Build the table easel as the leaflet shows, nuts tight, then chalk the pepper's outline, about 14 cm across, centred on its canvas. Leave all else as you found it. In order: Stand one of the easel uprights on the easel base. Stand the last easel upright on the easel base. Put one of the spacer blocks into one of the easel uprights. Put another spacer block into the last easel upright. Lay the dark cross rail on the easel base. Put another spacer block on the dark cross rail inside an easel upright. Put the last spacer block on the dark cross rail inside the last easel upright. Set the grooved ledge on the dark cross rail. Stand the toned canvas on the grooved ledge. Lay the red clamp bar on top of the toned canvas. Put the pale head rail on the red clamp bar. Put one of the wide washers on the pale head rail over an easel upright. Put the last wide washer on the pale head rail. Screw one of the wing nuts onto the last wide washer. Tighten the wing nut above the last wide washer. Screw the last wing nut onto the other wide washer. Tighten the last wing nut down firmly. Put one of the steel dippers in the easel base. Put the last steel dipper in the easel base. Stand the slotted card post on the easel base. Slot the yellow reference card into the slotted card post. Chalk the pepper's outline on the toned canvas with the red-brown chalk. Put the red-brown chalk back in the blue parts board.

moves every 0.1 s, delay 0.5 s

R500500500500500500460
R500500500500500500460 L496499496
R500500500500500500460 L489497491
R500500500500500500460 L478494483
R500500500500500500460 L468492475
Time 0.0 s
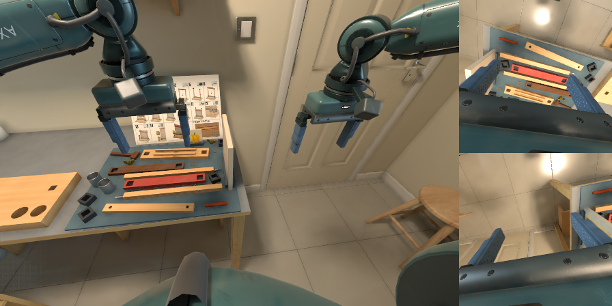C541 R553566333500600500401500483110e605491282 L463557321500600500402500482110e399516286

R500500500500500500460 L462490470
R500500500500500500468 L459490468
L460490468e470497457
L460490468e472496453
L460490468e475503454
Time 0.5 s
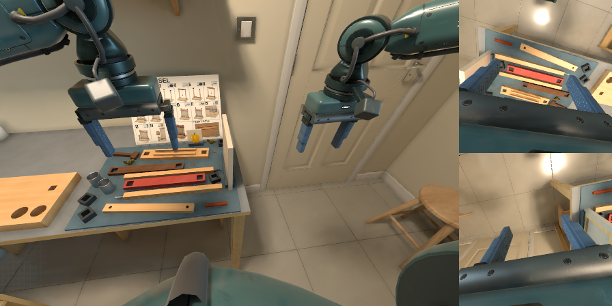C541 R553566333500600500401500483072e605491282 L454554314500600500402500482110e391517279

L460490468
L461490470
L464491472
L471493477
L481495484e495504477
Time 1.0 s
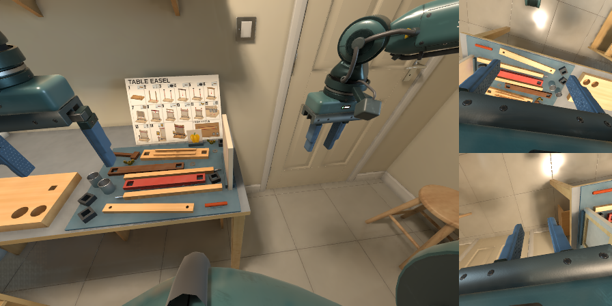C541 R553566333500600500401500483040e605491282 L435550298500600500402500482110e377517261

R500500500 L490497492e498499485
Le499498493
L499500500
hold
hold
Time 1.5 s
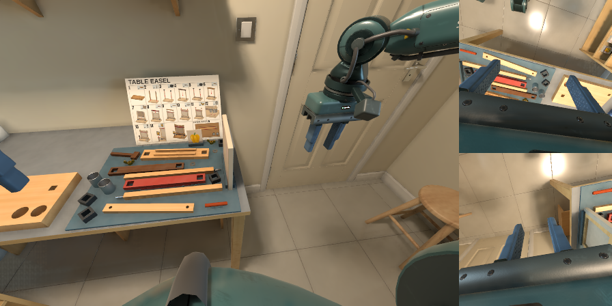C541 R553567333500600500401500483040e605491282 L416545283500600500402500482110e368524237

R500497500 L500497500
R500490500e500491500 L500490500e500491500
R500482500e500482500 L500481500e500482500
R500477500e500477500 L500476500e500478500
R500477500e500478500 L500478500e500479500
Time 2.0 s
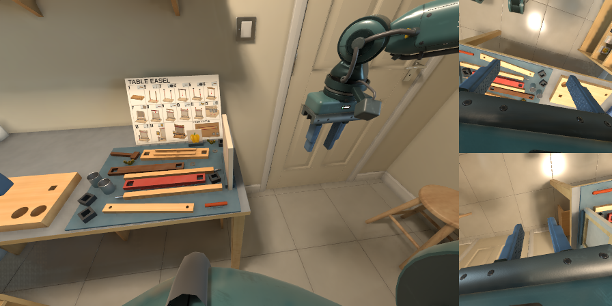C541 R553566333500600500401500483040e605491282 L415545282500600499402500482110e368523235

R500481500e500479501 L500482501e500480499
R500489500e500485501 L500489500e499486498
hold
L500500500
hold
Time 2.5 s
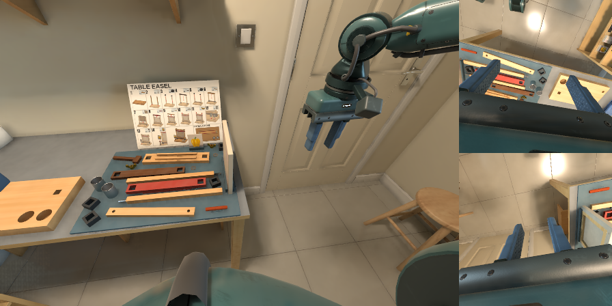C541 R553565333500600500401500483040e605492282 L415543282500600499402500482110e368524236

hold
hold
hold
B500502500
B501505501
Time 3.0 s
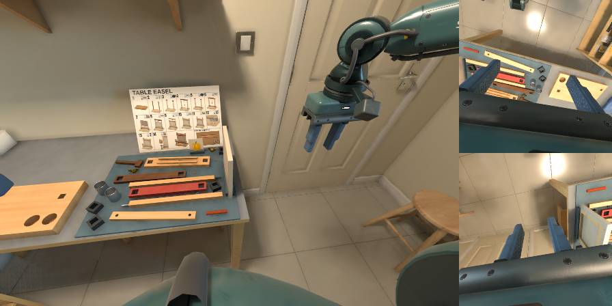C541 R553567333500600500401500483040e605491282 L415545282500600499402500482110e368523235

B501508502
B502510502
B502512503
B502514503
B502516504
B503519504
B504521505
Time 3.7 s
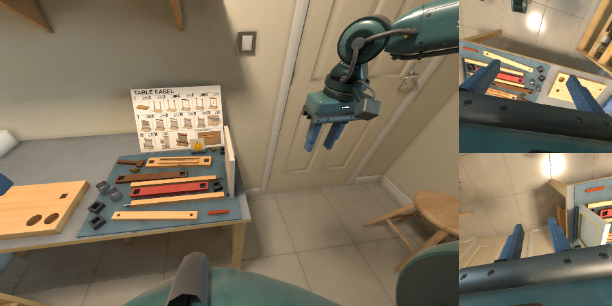C541 R553566333500600500401500483040e605491282 L415545282500600499402500482110e368523235

B504523505
B504525505
B504527506
B504528507
B505530507
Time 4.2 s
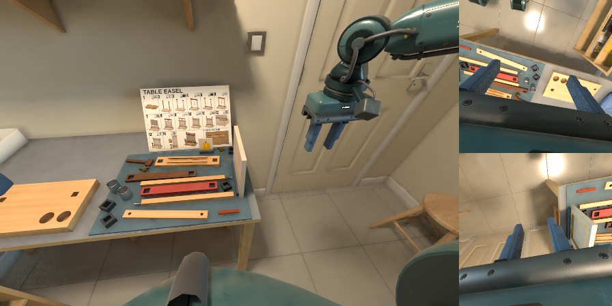C541 R553566333500600500401500483040e605491282 L415545282500600499402500482110e368523236

B505532507
B505534507
B505535507
B506536508
B506537508
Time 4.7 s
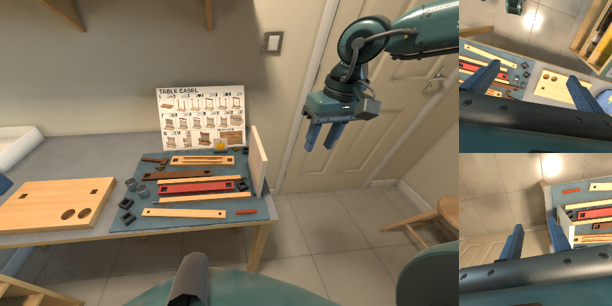C541 R553566333500600500401500483040e605491282 L415545282500600499402500482110e368523235

B506538509
B506539509
B506540509
B506540508
B506540509
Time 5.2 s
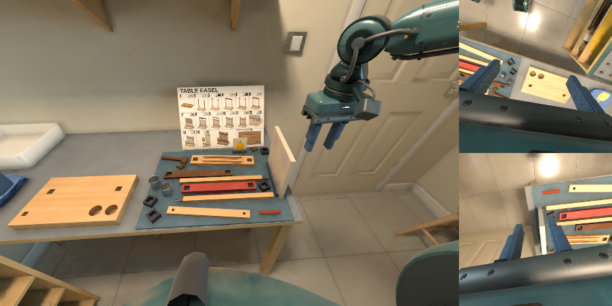C541 R553566333500600500401500483040e603491283 L415545282500600499402500482110e366523235

B506540509
B506540509
B506540509
B507541509
B507540509
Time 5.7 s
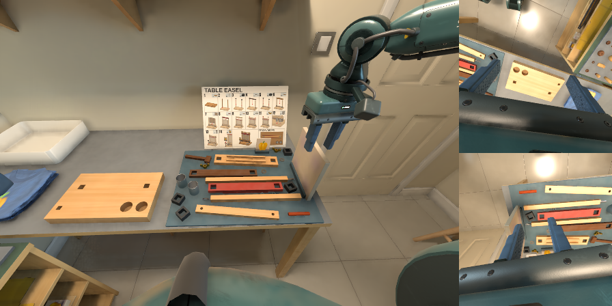C541 R553566333500600500401500483040e602491283 L415545282500600499402500482110e366523235

B506539508
B505538508
B506538508
B506537509
B506536508
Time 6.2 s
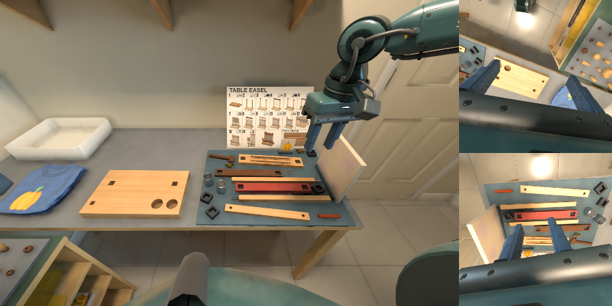C541 R553566333500600500401500483040e603491283 L415545282500600499402500482110e366523235

B505535508
B505533507
B505531507
B505529506
B504528506
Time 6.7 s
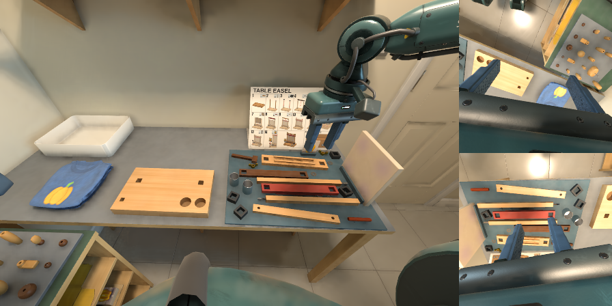C541 R553566333500600500401500483040e605491282 L415545282500600499402500482110e368523235

B504527506
B504525506
R500500500 B504523505
B503520504
B503518504
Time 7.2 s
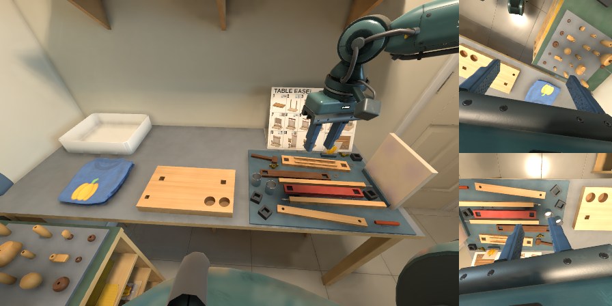C541 R553566333500600500401500483040e605491282 L415545282500600499402500482110e368523235

B502516504
B502514503
B502511503
B502509502
B501507501
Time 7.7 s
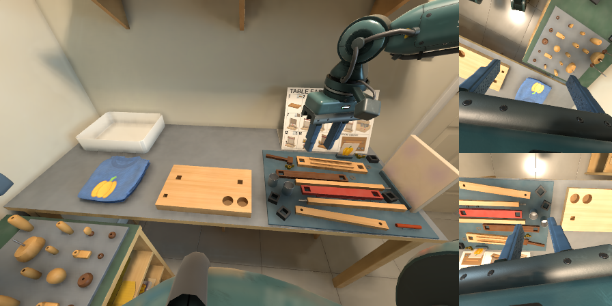C541 R553566333500600500401500483040e604491282 L415545282500600499402500482110e367523235

B500504501
hold
hold
hold
hold
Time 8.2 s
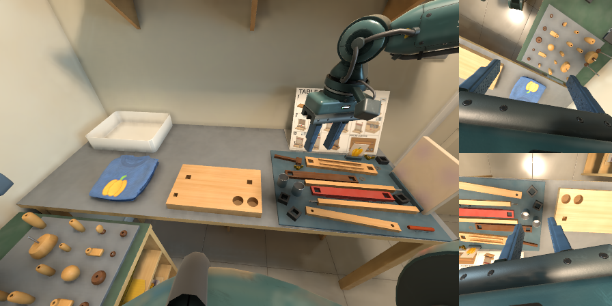C541 R553566333500600500401500483040e605491282 L415545282500600499402500482110e368523235

hold
R501500500
R506500503501502500500
R515499509503507499500e508505496
R526498514505512498500e513510493
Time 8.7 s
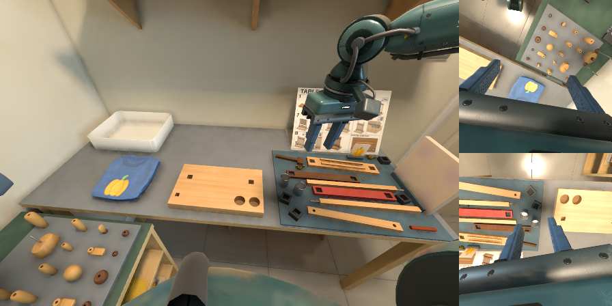C541 R553566333500600500401500483040e605491282 L415545282500600499402500482110e368523235

R538498518507516497500e518514490
R550499521508521496500e523519487
R560501521509526496500e526524485
R569506519510530496500e528530482
R575511515510533495500e527536482
R578517510509536495500e525541483
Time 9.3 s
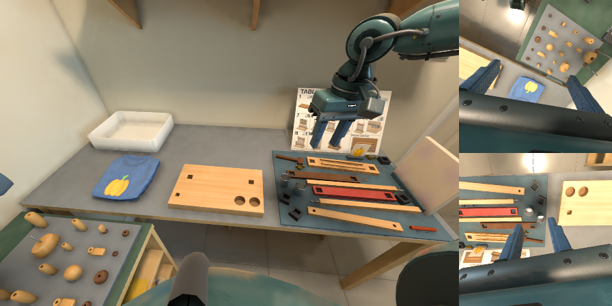C541 R562566337502600505400502495040e611495279 L415545282500600499402500482110e368523235

R578525503508537495500e523546484
R575533497507538494500e519549486
R567539492506537494500e514551488
R558543488505536494500
R548546486504534493500
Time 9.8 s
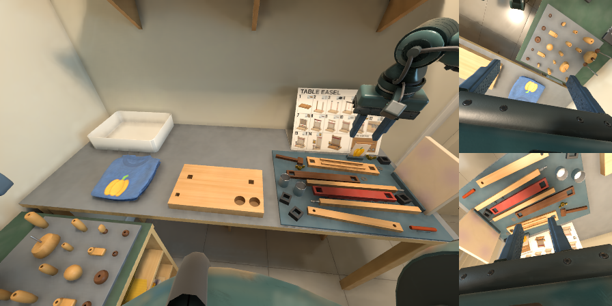C541 R593568346514598517409505542040e622508272 L415545282500600499402500482110e368523235

R536546485503530493500e500551496
R526544485503526493500e497555498
R516540488502522493500e494543501
R511533490501518493500e493532502
R505525493501513495500e493526502
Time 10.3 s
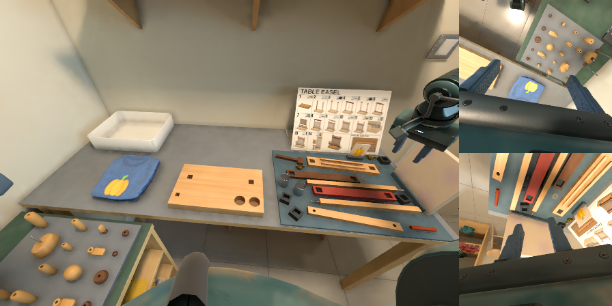C541 R632589344535593511462503592040e631537265 L415545282500600499402500482110e368523235

R502519495501510497500e494520502
R501511497501506498500
hold
hold
hold
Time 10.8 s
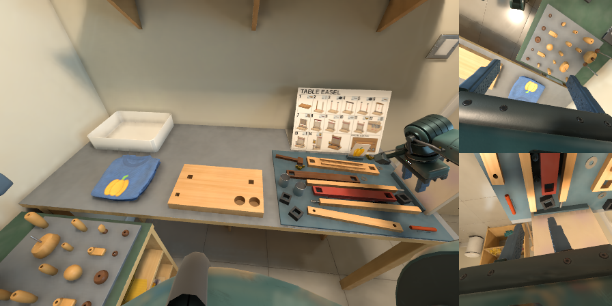C541 R642608338547588499501501600040e629557265 L415545282500600499402500482110e368523235

R501507500500500500489
R503517501
R505529501500499500500
R507538501
R509540500
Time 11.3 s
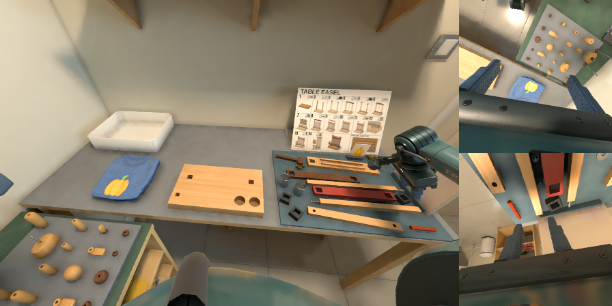C541 R643614337549587495511500599040e628562265 L415545282500600499402500482110e368523235

R508536500e492518501
R507527500e493515500
R505519500e495510500
R504513500e496507500
R503511500
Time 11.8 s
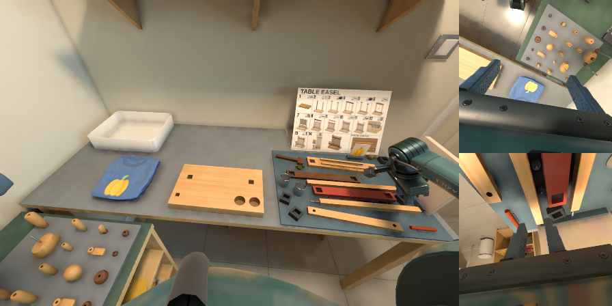C541 R645627337549587495510500600029e625569266 L415545282500600499402500482110e368523235

hold
R500502500
hold
R500500499500500500471
hold
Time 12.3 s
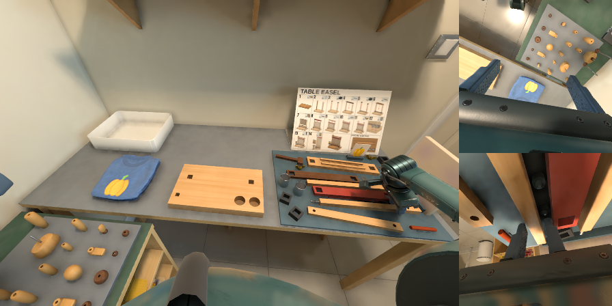C541 R648639337549587496509500600029e623574266 L415545282500600499402500482110e368523235

hold
hold
hold
hold
R500492500
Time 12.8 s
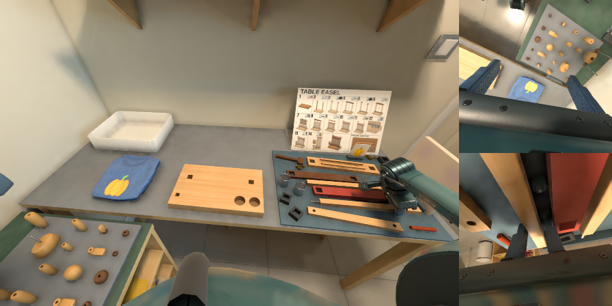C541 R648640337549587496509500600023e622575266 L415545282500600499402500482110e368523235

R497484500
R484479501500500501500
R470480501500500502500
R456484502500500505500
R448489502500500509500e495508503
R444492502501500512500
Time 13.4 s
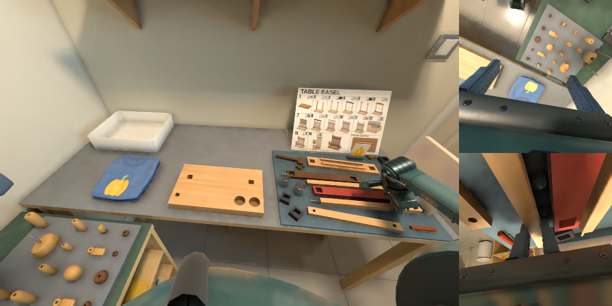C541 R648638337550587496509499600019e623574266 L415545282500600499402500482110e368523235

R444493503502500514500e497504505
R443492503502500515500e496503507
R443492503501500516500e493508508
R442492503501500516500e494506509
R442492502501500515500e492507510
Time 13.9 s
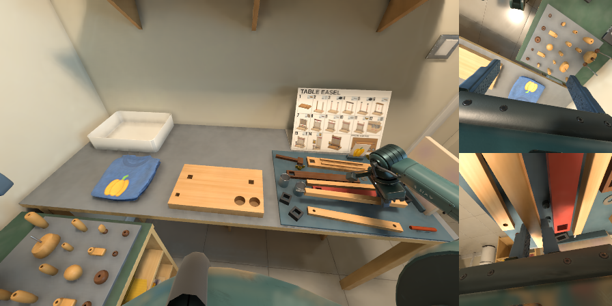C541 R625629338539592497509500600019e622574267 L415545282500600499402500482110e368523235

R442491503502500515500e492506511
R444492503502500515500e492506511
R443492503502500516500
R442491504502500516500
R443491504501500515500
